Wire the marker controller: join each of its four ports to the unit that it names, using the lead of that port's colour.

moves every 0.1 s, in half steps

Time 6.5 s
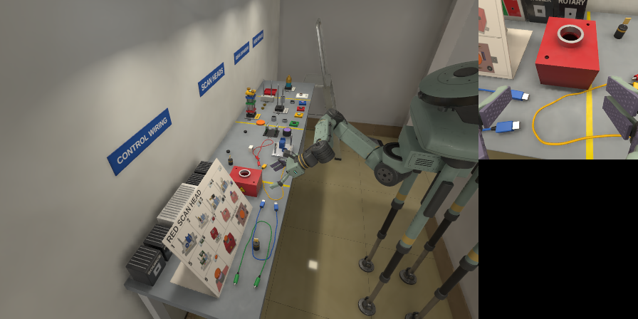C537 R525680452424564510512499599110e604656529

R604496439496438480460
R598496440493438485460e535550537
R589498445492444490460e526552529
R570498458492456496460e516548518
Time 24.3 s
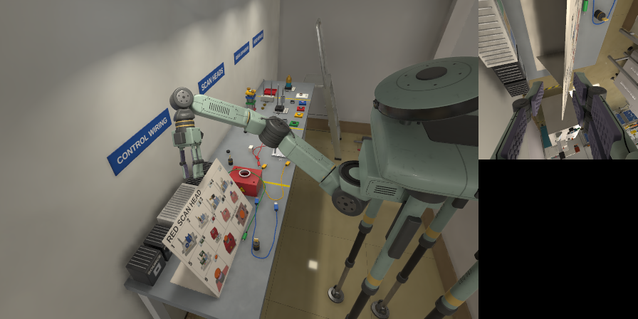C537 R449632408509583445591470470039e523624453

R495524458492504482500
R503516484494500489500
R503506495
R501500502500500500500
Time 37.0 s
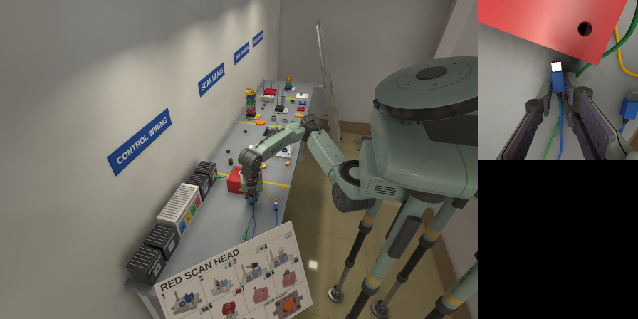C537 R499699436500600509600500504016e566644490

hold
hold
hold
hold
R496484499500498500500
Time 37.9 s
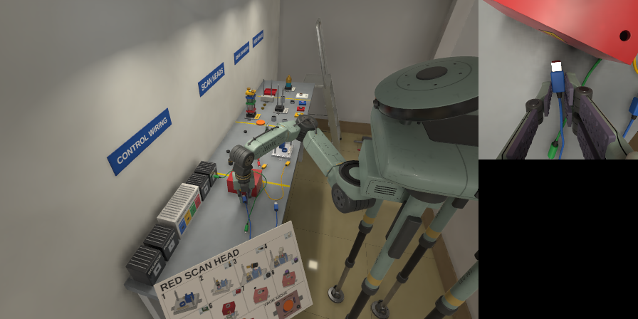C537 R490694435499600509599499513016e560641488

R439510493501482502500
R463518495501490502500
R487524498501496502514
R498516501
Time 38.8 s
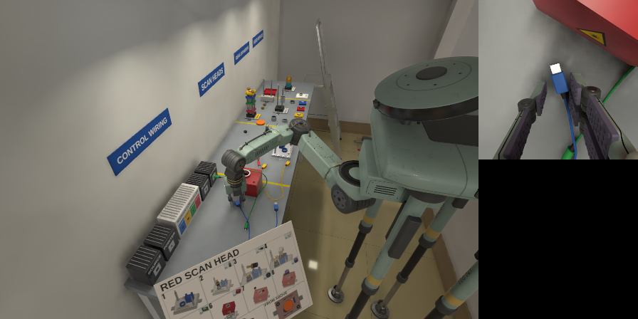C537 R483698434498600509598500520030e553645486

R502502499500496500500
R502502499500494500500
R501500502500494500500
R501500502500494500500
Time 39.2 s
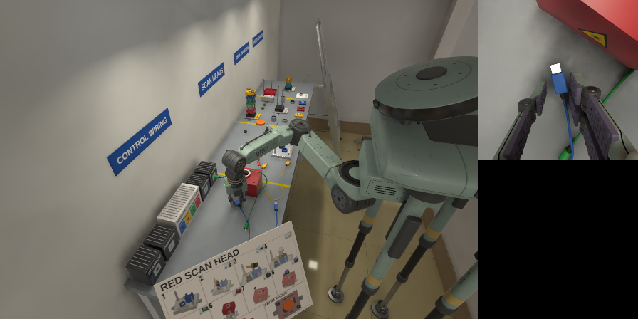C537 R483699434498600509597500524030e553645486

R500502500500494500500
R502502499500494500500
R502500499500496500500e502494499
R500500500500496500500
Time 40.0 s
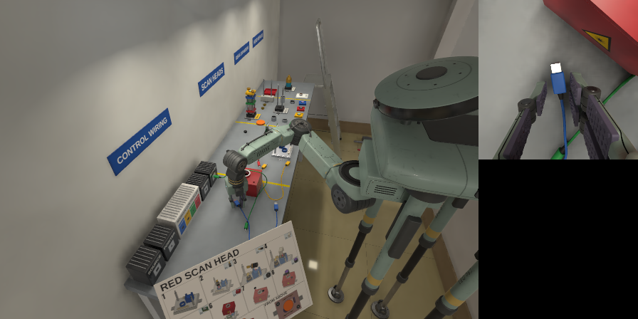C537 R484699434497600509595500532030e554645487

R500500500500494500500
R500500500500496500500
R500500500500496500500
R502502499500494500500
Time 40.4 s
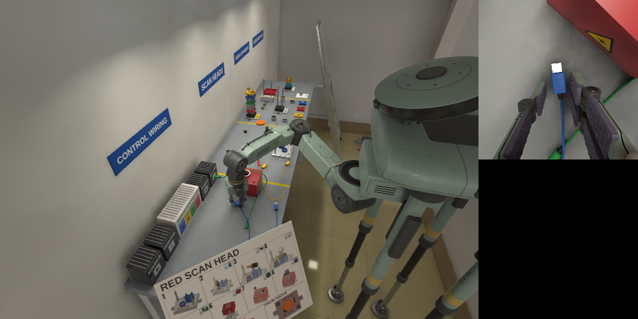C537 R484699434497600509594500535030e554646487

R502502499500494500500
R500500500500494500500
R500500500500494500500
R502502499500494500500
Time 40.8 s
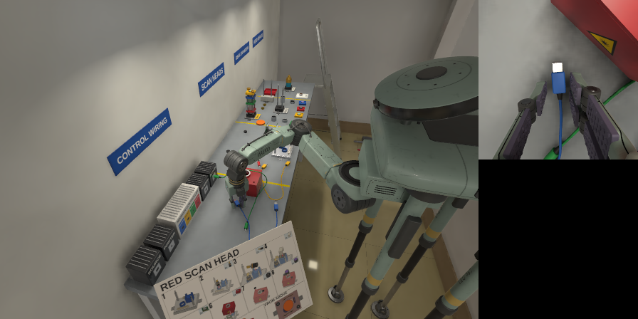C537 R484700434496600509592500540030e554646487

hold
R500500500500496500500
R500500500500494500500
R502502499500494500500
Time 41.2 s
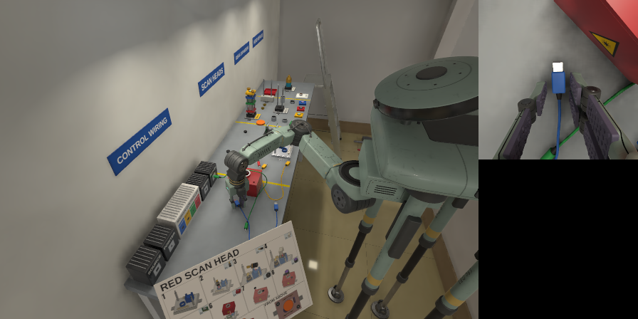C537 R484700434496600509590500543030e555647487

R502502499500494500500
R502502499500494500500
R502502499500496500500
R500502500500498500500
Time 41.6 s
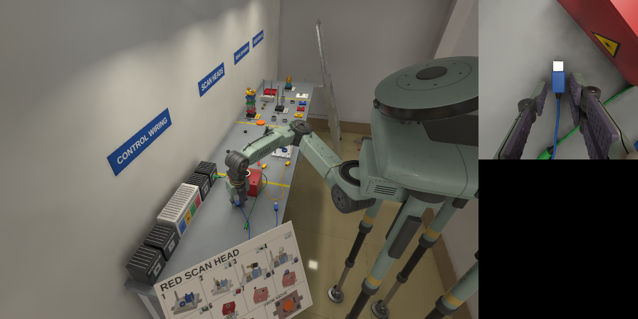C537 R484700433495600509589500546030e555647487

R500502500
hold
R501502502500500500470
hold
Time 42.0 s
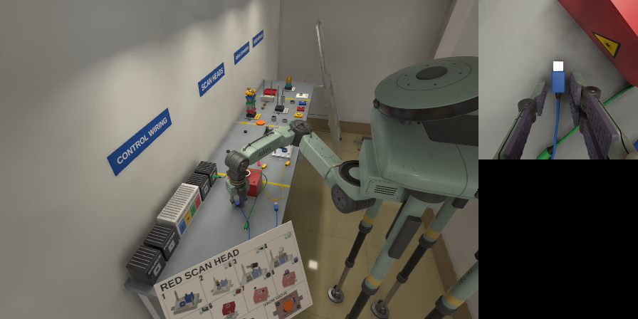C537 R484700433495600509589500546030e555647487

hold
R500502500
hold
hold
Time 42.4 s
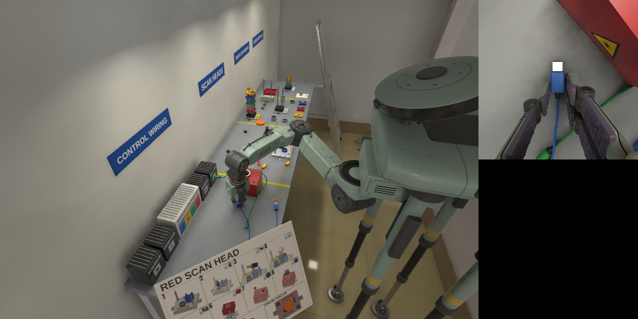C537 R485700434496600509589500546020e555647487

hold
hold
hold
hold
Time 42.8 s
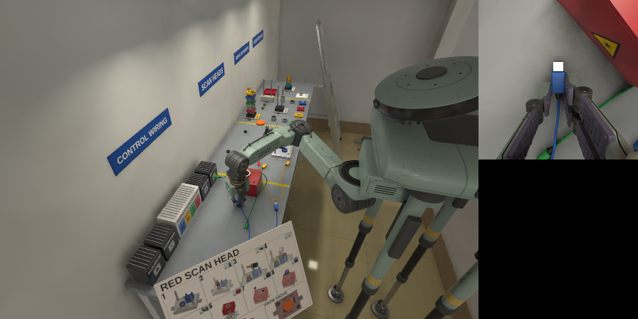C537 R484700434496600509589500546016e555647487

hold
hold
R500476500e501484497
R497450497501498502500e500472494
R483430480502488512500e494466489
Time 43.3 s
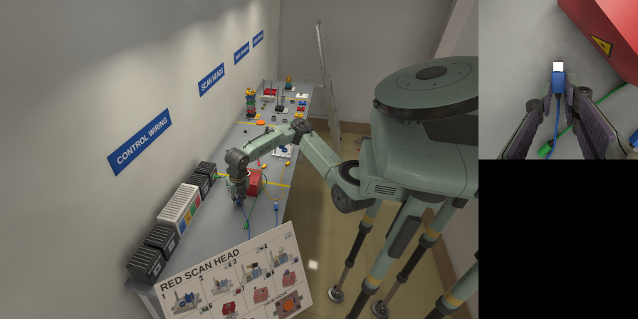C537 R484697433495600509589500547015e555644487

R465426459504476524500e485470486
R448446437507466535500e476478485
R436470420512458544500e467490481
R431490417519456546500e459494478
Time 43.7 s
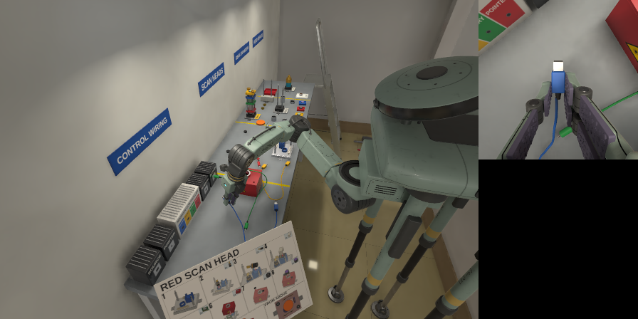C537 R476684423474596510576514563015e550639483

R431498417526458548500e453490471
R433510423532462546500e445484461
R436520426538466544500e437480449
R440524433542472539500e429478437
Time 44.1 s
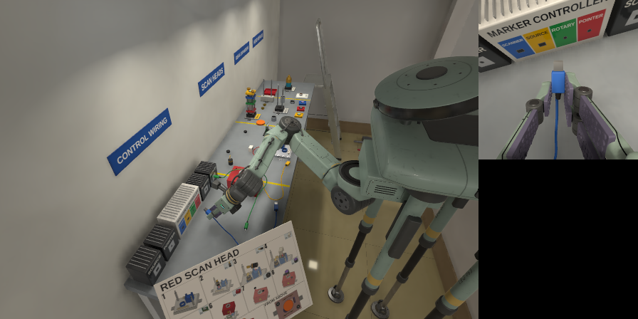C537 R459685404437576518545517588015e538636475

R448526439540476533500
R460522454534484527500e438508447
R474516471523490518500e455528466
R487510485511496509500e476524485
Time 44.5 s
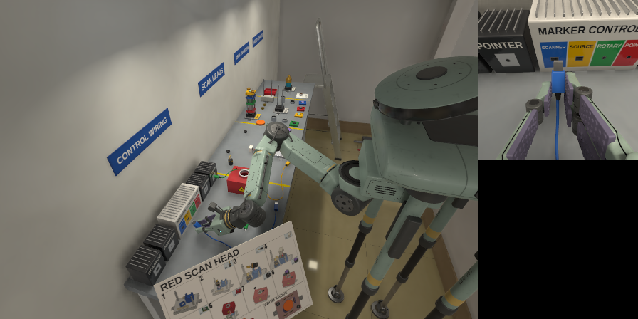C537 R451689394421557525532502595016e525636464

Re492510496
hold
hold
hold
hold
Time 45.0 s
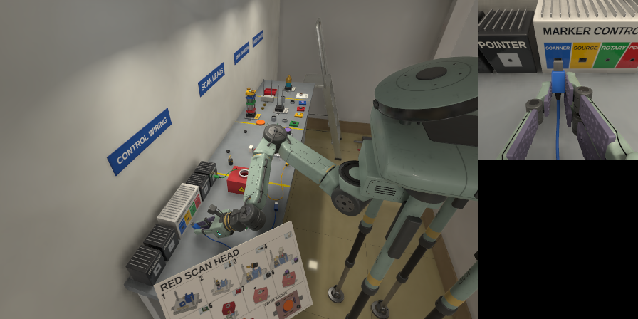C537 R450690394421555526531501595016e524638463

R501502502
hold
hold
hold
R498502501496500489500
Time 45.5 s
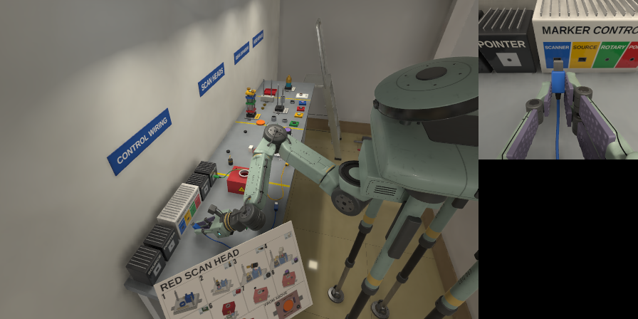C537 R450690394421555526531501595016e524638463

R496504501494500475500
R494504502489498459500
R492504502484498451500
R488504502481500443500
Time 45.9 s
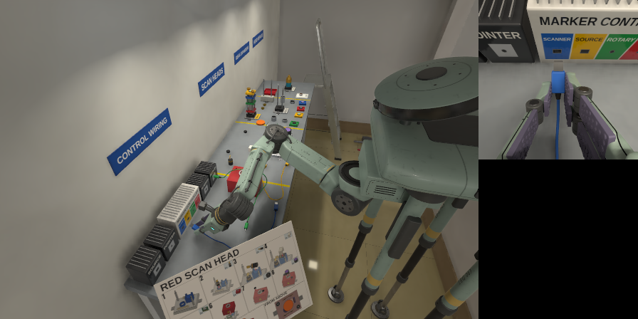C537 R449691394438576520531500595016e525639464

R486504502481500441500
R482504504481500441500
R480504504483500447500
R480504504487500460500
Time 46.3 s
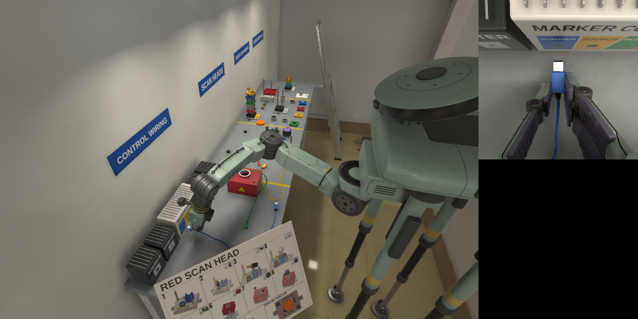C537 R445692395476597508530500595015e518643458

R481504506492500475500
R481502506496500489500e485500480
R481500506
R485498505
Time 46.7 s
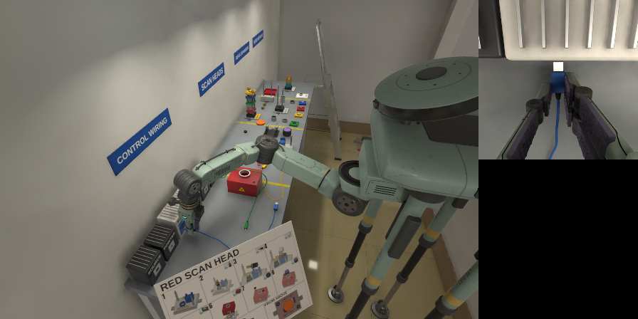C537 R441692396488599504530500595015e515644454

R485500507
R482502508501500502500
R477502507501500504500
R473502509
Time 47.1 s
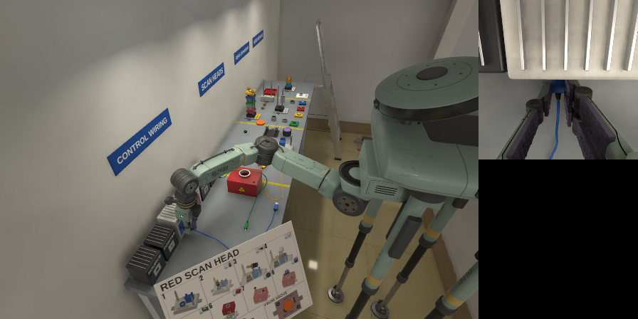C537 R438692397488599504530500595015e514645453

R470504510502500506500
R473504509
hold
hold
R479504507
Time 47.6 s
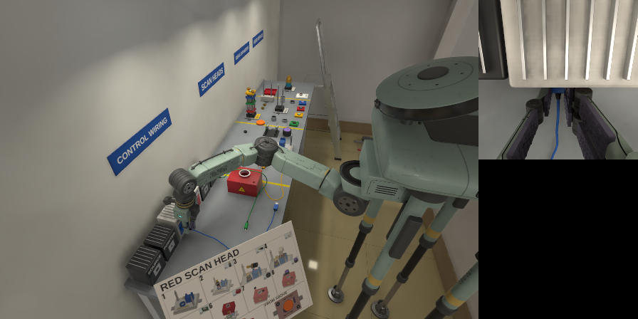C537 R437692398488599504530499595015e513645452

R490502503499500504500
R500502500498500501500
R502502499
hold
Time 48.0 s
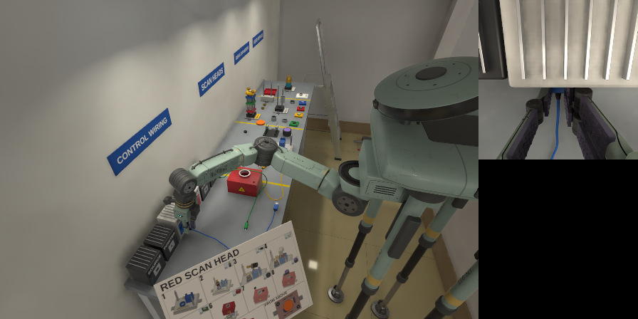C537 R437692398488599504530500595015e513645452

hold
R502502499499500498512
hold
hold
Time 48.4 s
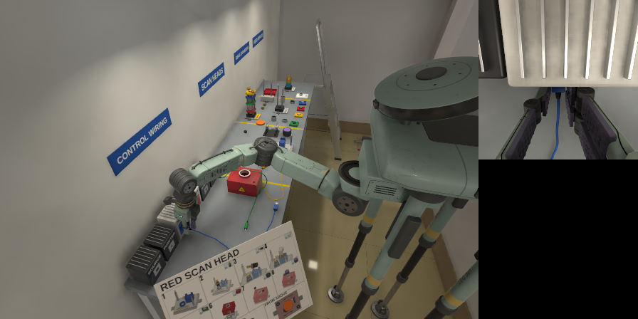C537 R438692398488599504530500595020e513646452

hold
hold
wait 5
R500498500
hold
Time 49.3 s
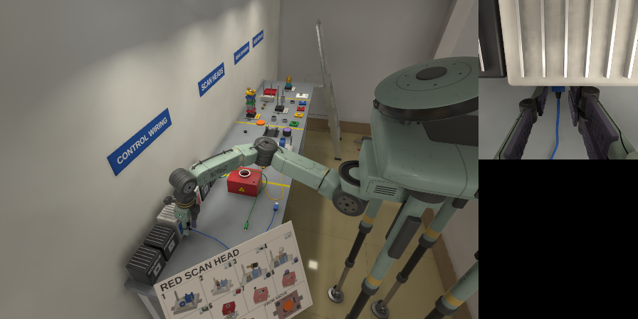C537 R438692398489599504530500595028e514646452

hold
hold
R510478497501500502500e504478501
R520458496501504504500
R534454500500514519500
